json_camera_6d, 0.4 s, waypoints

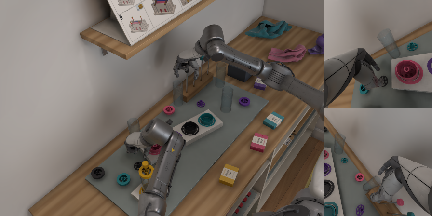R 107 -142 1393, 7 72 70, -94 -19 28, 43, tips 12 10 134, 17 91 135, 7 47 80, -11 43 71. L -89 182 1268, 6 72 70, 87 30 -39, 15, tips 15 -28 134, 16 -73 136, 7 -47 80, -11 -43 71. Base. Camera 1084, -6 -72 -69
{"right": {"position": [0.107, -0.142, 1.393], "rotation": [-0.329, 0.674, -0.662, -0.942, -0.185, 0.279], "gripper": 0.043, "thumb": [0.012, 0.010, 0.134], "index": [0.017, 0.091, 0.135], "middle": [0.007, 0.047, 0.080], "ring": [-0.011, 0.043, 0.071]}, "left": {"position": [-0.089, 0.182, 1.268], "rotation": [0.486, -0.630, 0.605, 0.872, 0.301, -0.387], "gripper": 0.015, "thumb": [0.015, -0.028, 0.134], "index": [0.016, -0.073, 0.136], "middle": [0.007, -0.047, 0.080], "ring": [-0.011, -0.043, 0.071]}, "base": [0.000, 0.000, 0.000]}

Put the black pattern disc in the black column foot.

{"right": {"position": [0.107, -0.142, 1.393], "rotation": [-0.329, 0.674, -0.662, -0.942, -0.185, 0.279], "gripper": 0.043, "thumb": [0.012, 0.010, 0.134], "index": [0.017, 0.091, 0.135], "middle": [0.007, 0.047, 0.080], "ring": [-0.011, 0.043, 0.071]}, "left": {"position": [-0.101, 0.208, 1.273], "rotation": [0.343, -0.666, 0.662, 0.937, 0.199, -0.286], "gripper": 0.015, "thumb": [0.015, -0.028, 0.134], "index": [0.016, -0.072, 0.136], "middle": [0.007, -0.047, 0.080], "ring": [-0.011, -0.044, 0.071]}, "base": [0.000, 0.000, 0.000]}
